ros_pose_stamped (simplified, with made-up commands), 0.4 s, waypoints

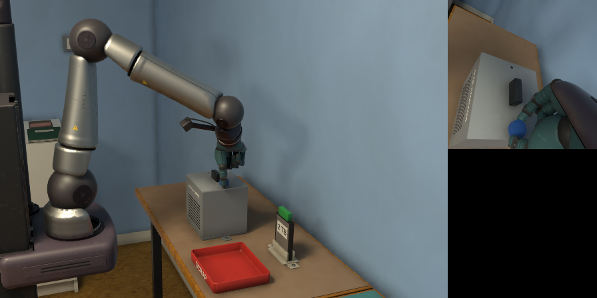R 446 -4 1003, 0 -1 -100, 42 91 -1, 10, tips 15 30 124, 15 65 125, 7 45 63, -10 43 56, -22 42 51. Camera -39 -1246 1493, 35 89 -29, 93 -36 1
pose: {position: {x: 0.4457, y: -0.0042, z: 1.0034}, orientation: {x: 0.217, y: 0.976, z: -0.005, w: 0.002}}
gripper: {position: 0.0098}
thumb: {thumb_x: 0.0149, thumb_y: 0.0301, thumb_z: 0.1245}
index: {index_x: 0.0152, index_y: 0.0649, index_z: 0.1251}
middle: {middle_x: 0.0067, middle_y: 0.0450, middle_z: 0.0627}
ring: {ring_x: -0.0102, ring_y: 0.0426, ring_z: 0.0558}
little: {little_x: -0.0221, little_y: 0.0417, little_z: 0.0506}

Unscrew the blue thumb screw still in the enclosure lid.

pose: {position: {x: 0.4461, y: -0.0043, z: 1.0029}, orientation: {x: -0.330, y: 0.944, z: 0.001, w: 0.001}}
gripper: {position: 0.0000}
thumb: {thumb_x: 0.0150, thumb_y: 0.0419, thumb_z: 0.1213}
index: {index_x: 0.0175, index_y: 0.0537, index_z: 0.1219}
little: {little_x: -0.0216, little_y: 0.0424, little_z: 0.0507}
